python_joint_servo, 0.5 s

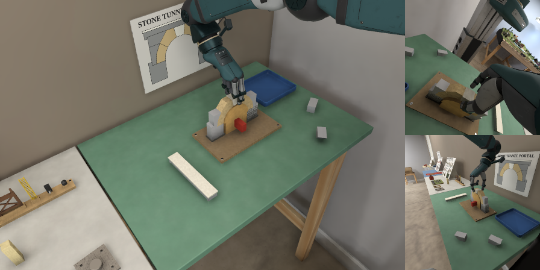R joints 37 89 30 100 -170, 486 -350 124, -8 -7 -99, -70 71 1, 25, tips 15 19 124, 15 75 125, 6 43 74. Torso joints 869. Base. Camera 360 356 655, 22 -69 -69, -97 -25 -5
arm.servo_j([0.649, 1.547, 0.517, 1.741, -2.967])
arm.gripper.move(0.025)
arm.move_thumb(0.015, 0.019, 0.124)
arm.move_index(0.015, 0.075, 0.125)
arm.move_middle(0.006, 0.043, 0.074)
torso.move(0.869)
base.move(0.000, 0.000, 0.000)

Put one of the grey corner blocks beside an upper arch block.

arm.servo_j([0.711, 1.117, 1.252, 1.252, -2.749])
arm.gripper.move(0.024)
arm.move_middle(0.006, 0.043, 0.075)
